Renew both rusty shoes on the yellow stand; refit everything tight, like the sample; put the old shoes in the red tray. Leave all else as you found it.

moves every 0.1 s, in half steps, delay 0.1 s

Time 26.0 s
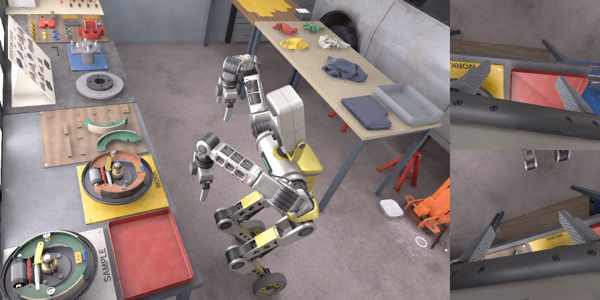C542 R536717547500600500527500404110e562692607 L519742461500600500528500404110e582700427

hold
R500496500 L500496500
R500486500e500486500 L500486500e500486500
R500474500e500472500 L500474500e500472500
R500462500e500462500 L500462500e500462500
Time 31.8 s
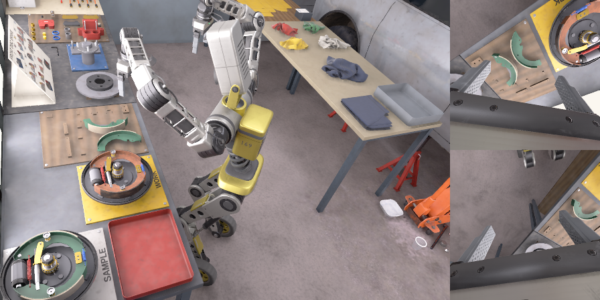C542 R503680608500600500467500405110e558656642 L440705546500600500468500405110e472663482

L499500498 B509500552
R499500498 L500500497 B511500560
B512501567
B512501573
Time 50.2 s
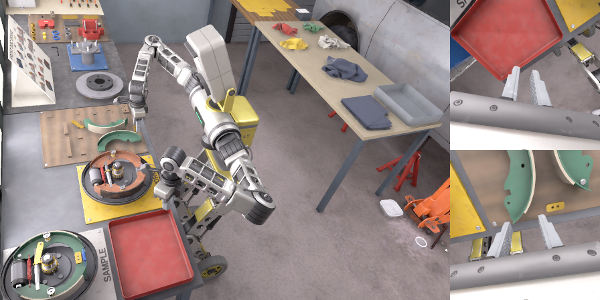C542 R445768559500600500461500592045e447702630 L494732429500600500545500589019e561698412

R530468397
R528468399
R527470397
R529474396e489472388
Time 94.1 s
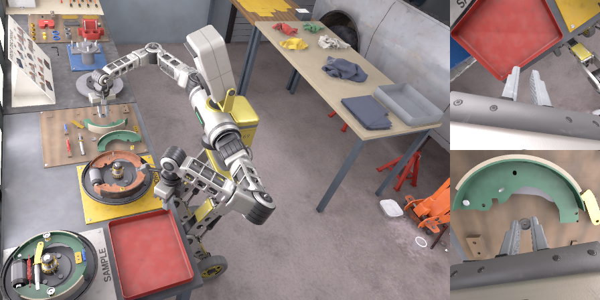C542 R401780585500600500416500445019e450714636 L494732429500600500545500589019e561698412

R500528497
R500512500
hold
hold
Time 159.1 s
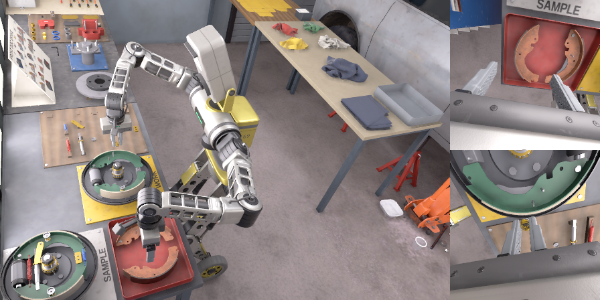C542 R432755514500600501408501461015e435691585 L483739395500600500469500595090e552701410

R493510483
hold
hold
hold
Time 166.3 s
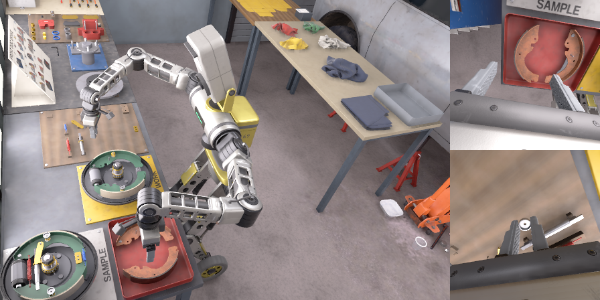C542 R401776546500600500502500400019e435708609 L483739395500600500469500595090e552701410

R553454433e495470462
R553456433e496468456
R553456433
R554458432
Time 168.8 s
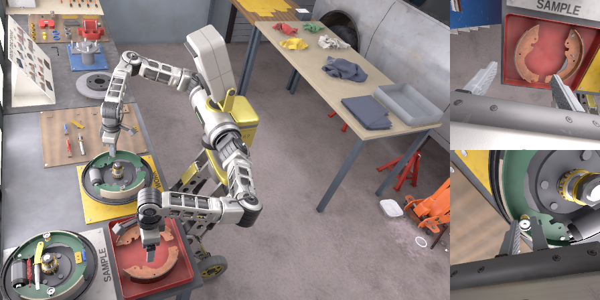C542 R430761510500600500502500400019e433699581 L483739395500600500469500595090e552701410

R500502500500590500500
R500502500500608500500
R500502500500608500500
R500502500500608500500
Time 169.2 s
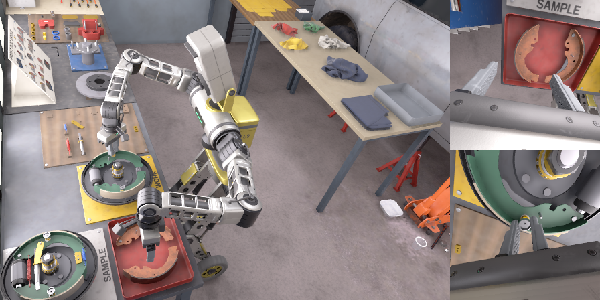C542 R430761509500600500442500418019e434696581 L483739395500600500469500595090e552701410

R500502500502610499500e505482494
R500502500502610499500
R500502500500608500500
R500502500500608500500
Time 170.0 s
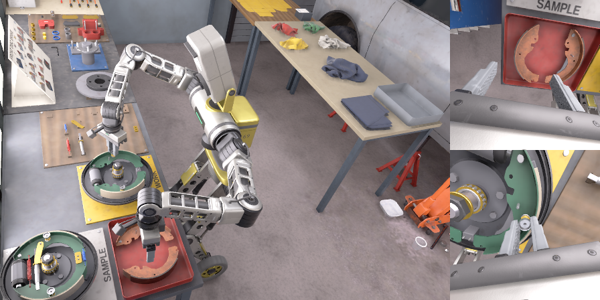C542 R430761509500600500422500563019e436689579 L483739395500600500469500595090e552701410

R500500500500610500500
R500500500500610500500
R500500500500608500500
R500500500500608500500e513474488
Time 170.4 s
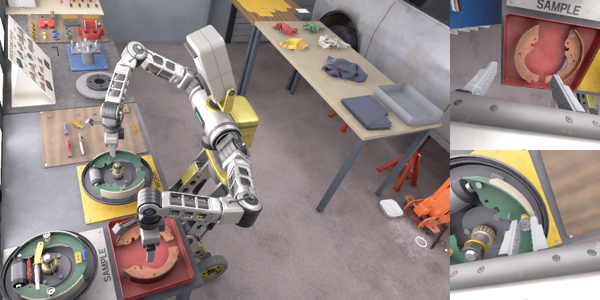C542 R430762510500600500492500600019e438685578 L483739395500600500469500595090e552701410

R500500500500610500500
R500500500500610500500
R500500500500604500500
R498500501500568500500
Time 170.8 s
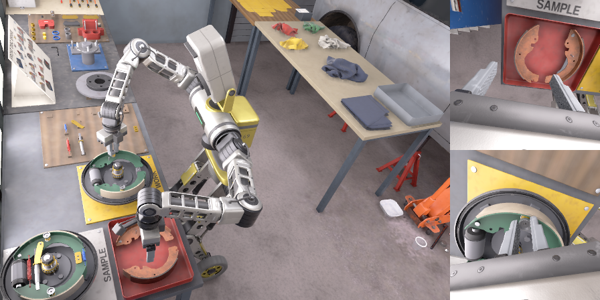C542 R430762509500600500566500575020e441680576 L483739395500600500469500595090e552701410

hold
R500500500502506499500
hold
hold
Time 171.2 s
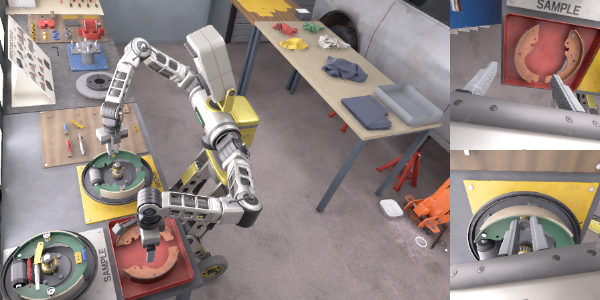C542 R430762509500600500580500560020e442678575 L483739395500600500469500595090e552701410

R500496500
R500492500
hold
hold
R500500500
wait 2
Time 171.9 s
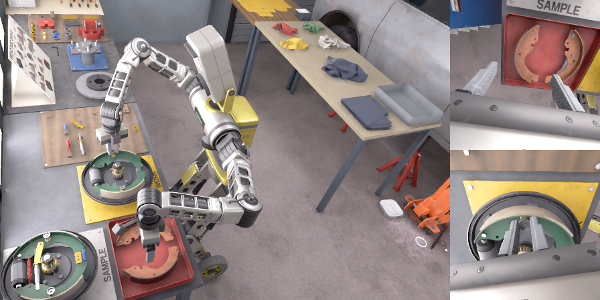C542 R430762510500600500580500560019e442678575 L483739395500600500469500595090e552701410

hold
R501500502500500500513
hold
hold
R500500500
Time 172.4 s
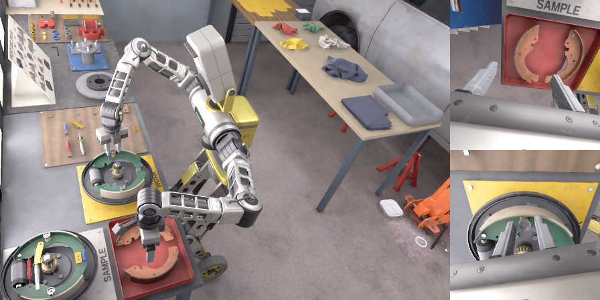C542 R430762510500600500580500560032e442678575 L483739395500600500469500595090e552701410

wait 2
R500488500
R497476500500496500500
R492474503498480501500
R486480508500462500491
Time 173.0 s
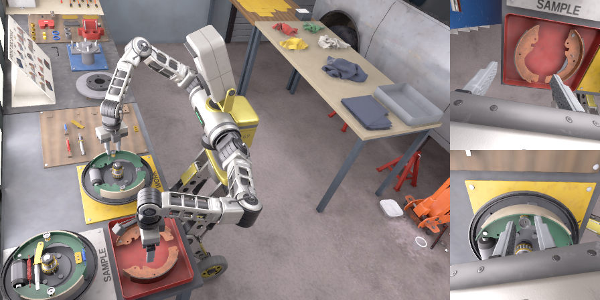C542 R430759510500600500579500561032e442677575 L483739395500600500469500595090e552701410

R472490515500446500500
R459498522500432500500
R456504521500422500500
R461508521500418500500
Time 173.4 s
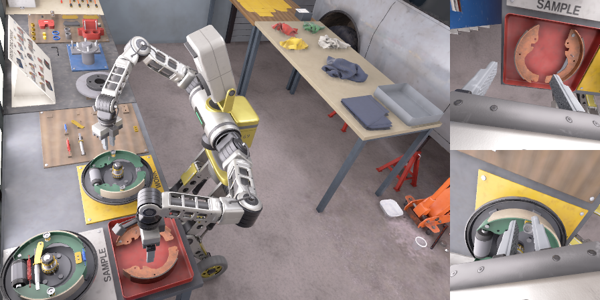C542 R424756513500600500550500586023e440680580 L483739395500600500469500595090e552701410

R462512520500416500500
R461518521500416500500
R459522522500416500500
R459526522498416501500e489528513
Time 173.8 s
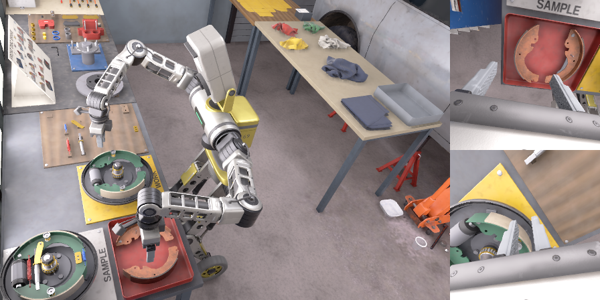C542 R416759517500600500491500600023e437687584 L483739395500600500469500595090e552701410

R461528521498416501500
R461530521501416502500
R462530520500416500500
R464530518500416500500
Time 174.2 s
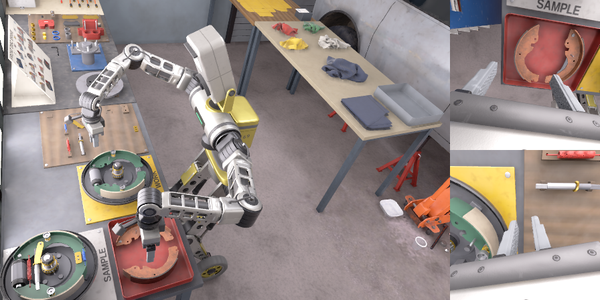C542 R407765522500600500434500575023e434694587 L483739395500600500469500595090e552701410

R462530520498418501500
R461532521498422501500
R457536523500420500500
R456536521500418500500e496528498
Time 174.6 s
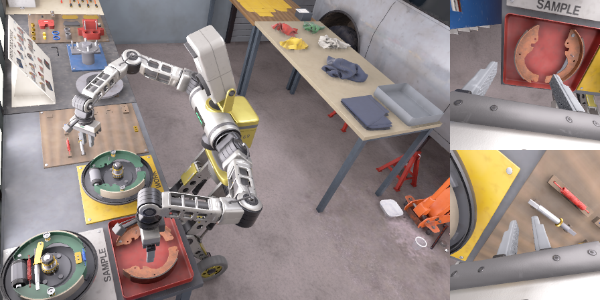C542 R399772526500600500403500524023e433701588 L483739395500600500469500595090e552701410

R466528517500420500500e498520497
R481518511501430502500
R492508503501456502500
R498502501
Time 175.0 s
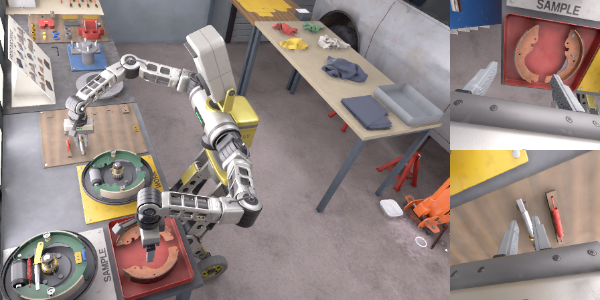C542 R391778530500600500406500467023e432706588 L483739395500600500469500595090e552701410

R500500500
hold
hold
R500508500
R500516500
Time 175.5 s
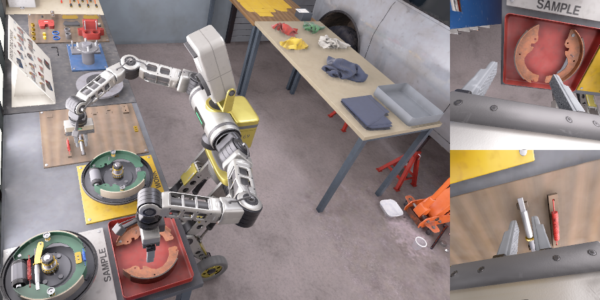C542 R391778530500600501408500461023e432707588 L483739395500600500469500595090e552701410

R498522501
R498522501
R500520500
R500518500
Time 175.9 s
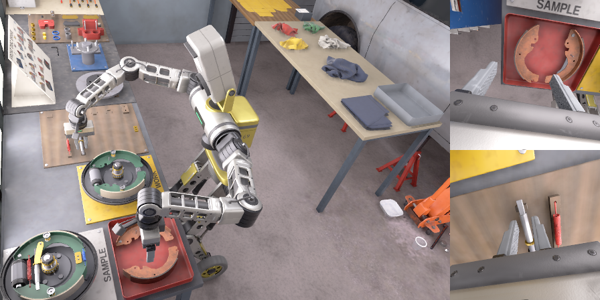C542 R391782530500600501408500461023e431709587 L483739395500600500469500595090e552701410

R500510500
hold
hold
R500500500500500500477
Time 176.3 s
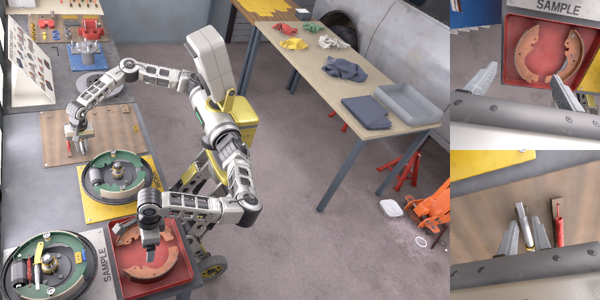C542 R391785530500600501408500461023e431710587 L483739395500600500469500595090e552701410

hold
hold
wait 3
R500492500
R502480499
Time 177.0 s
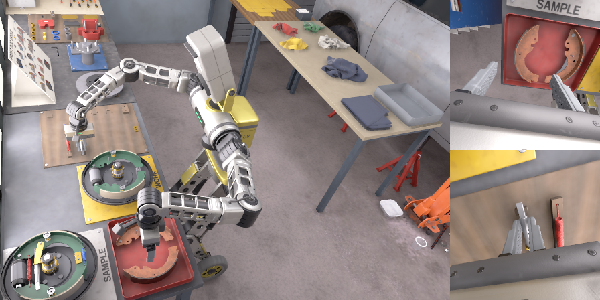C542 R391785530500600501408500461013e431710587 L483739395500600500469500595090e552701410

R507456493
R516438481
R531428461
R544430444500498500500
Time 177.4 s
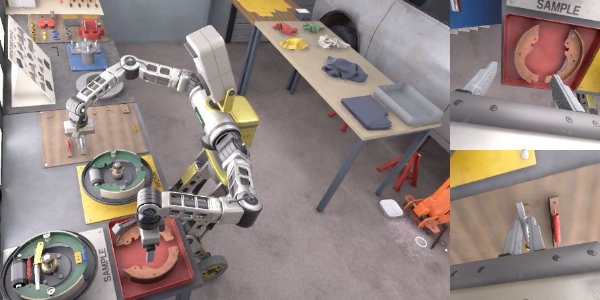C542 R393776529500600500408500461013e432706587 L483739395500600500469500595090e552701410

R552434436
R556438433
R558446429e513464453
R560456425
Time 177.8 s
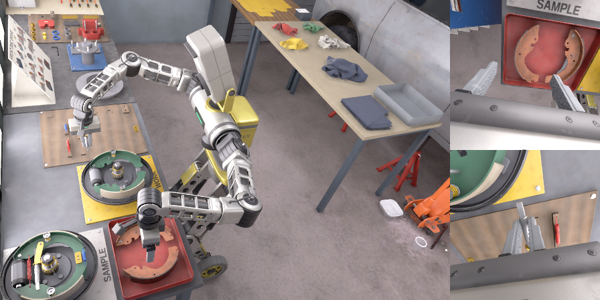C542 R403762515500600500408500460013e433699580 L483739395500600500469500595090e552701410

R563472423
R565486419
R565494419
R567498418
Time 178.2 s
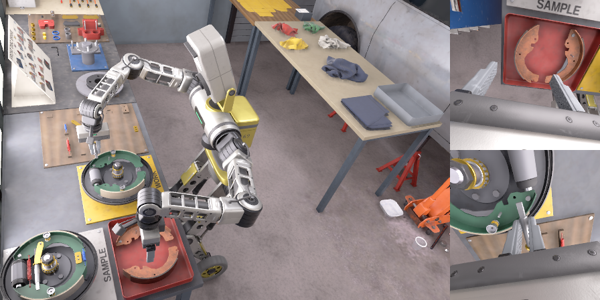C542 R417755499500600501408500460013e437694567 L483739395500600500469500595090e552701410

R567502418
R563508423
R545526446
R525540470
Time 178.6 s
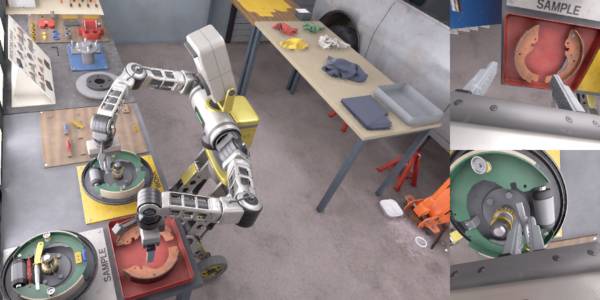C542 R431756481500600501408500460013e443695552 L483739395500600500469500595090e552701410

R509536489
R502524496
hold
hold
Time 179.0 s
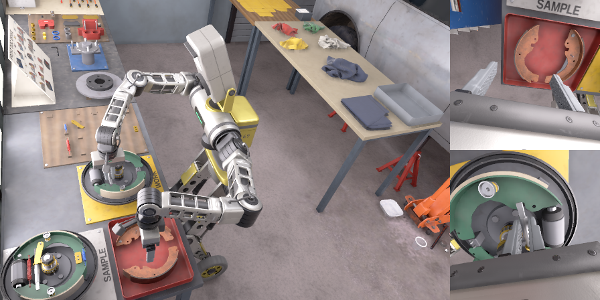C542 R434763477500600500408500460013e444699548 L483739395500600500469500595090e552701410

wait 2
R500500500
R500502500
R500506500
R500508500
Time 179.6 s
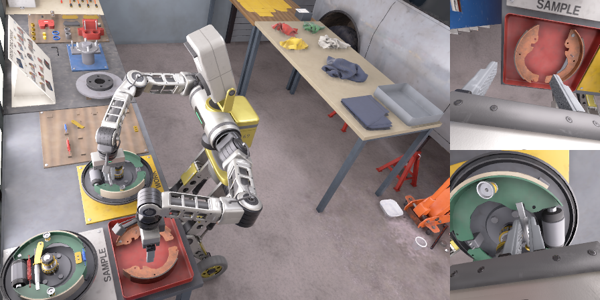C542 R434763477500600500408500460013e444700548 L483739395500600500469500595090e552701410

R500510500
R500510500
R500510500
R500510500
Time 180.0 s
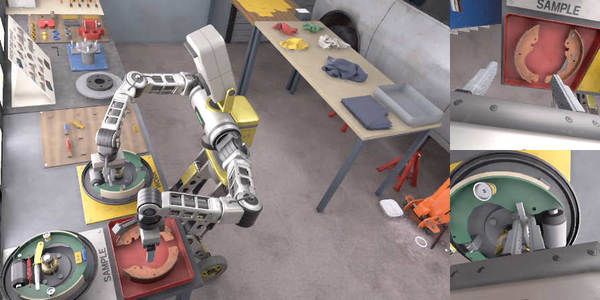C542 R434766477500600500408500460013e444701547 L483739395500600500469500595090e552701410

R500508500
R500504500
hold
hold
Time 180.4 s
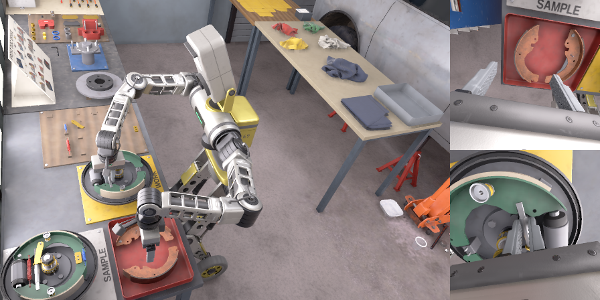C542 R434767477500600500408500460013e444702547 L483739395500600500469500595090e552701410

R500500500500500500511
hold
hold
hold
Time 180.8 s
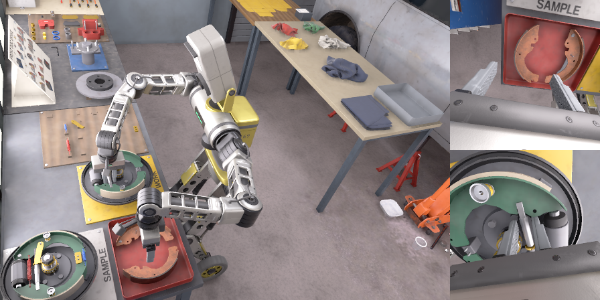C542 R434767477500600500408500460024e444702547 L483739395500600500469500595090e552701410

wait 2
R500488500
R501474502
R500454500e507472503
R498440501500502500500e509464506
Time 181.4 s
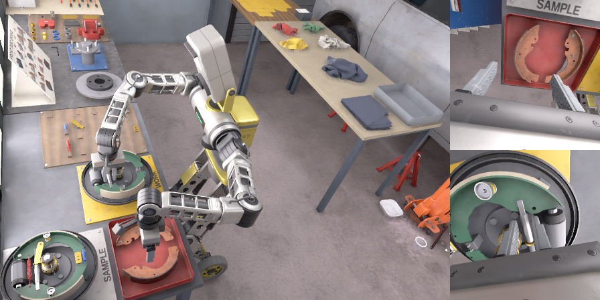C542 R434764477500600500408500460024e444700547 L483739395500600500469500595090e552701410

R487436512500510500500
R471444528499522498540
R451466548497538500540
R434490562497548500540
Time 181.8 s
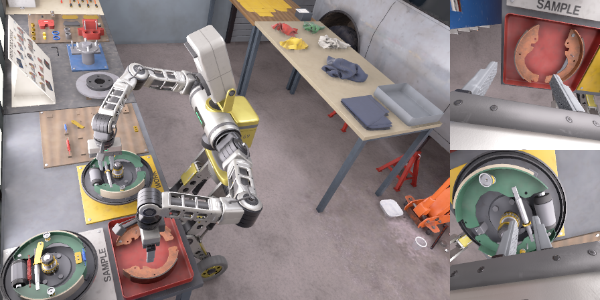C542 R430751481500600499404500471041e444693551 L483739395500600500469500595090e552701410

R427508570497552500518
R427516570499552498500
R428522568500552500500
R428526568498552501500
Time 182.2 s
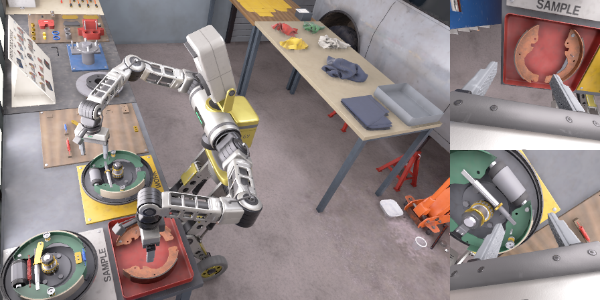C542 R414753496500600498400500510075e438693564 L483739395500600500469500595090e552701410

R430532567498552501500
R432536566498554501500
R432542563498554501500
R432546563498552501500e491518529
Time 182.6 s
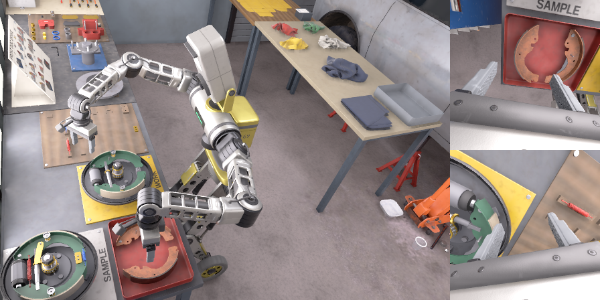C542 R399760510498600497413500549075e435696574 L483739395500600500469500595090e552701410

R434550562498552501500
R435550561500552503500
R439550559500550503500
R442546554500548503500
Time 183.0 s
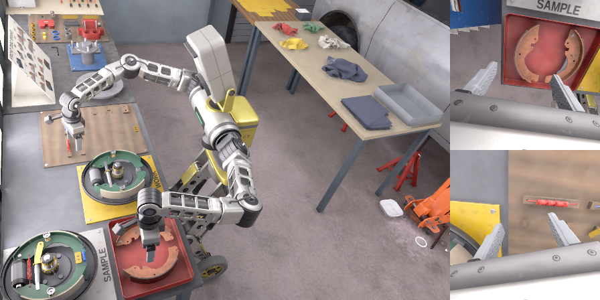C542 R385771524496600497438500579075e433701580 L483739395500600500469500595090e552701410

R454536545500538503500
R469524532500526503500
R483510514500514500500
R495504503500504500500
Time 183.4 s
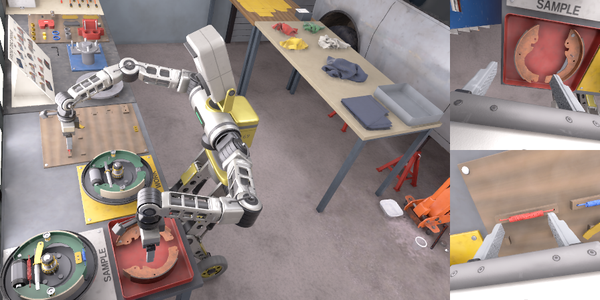C542 R376778533494600497460500592075e432707581 L483739395500600500469500595090e552701410

hold
hold
hold
hold
R499506498
